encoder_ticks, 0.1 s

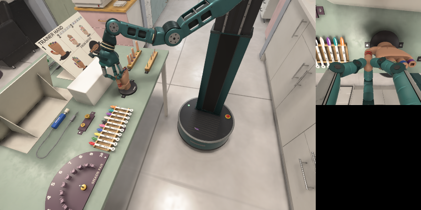R joints 55 55 58 21 -80 150, 459 -482 1017, 0 1 -100, -93 38 1, 9, tips 0 -13 152, 11 7 153, -11 6 152. Torso joints 705. Base. Camera 922 9 1556, -54 -30 -79, -41 91 -7
2679,2679,2713,2287,1138,3751,9,0,-13,152,11,7,153,-11,6,152,705,0,0,2048

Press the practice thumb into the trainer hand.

2679,2675,2700,2288,1153,3744,0,0,-1,146,-4,-4,144,3,-3,143,705,0,0,2048
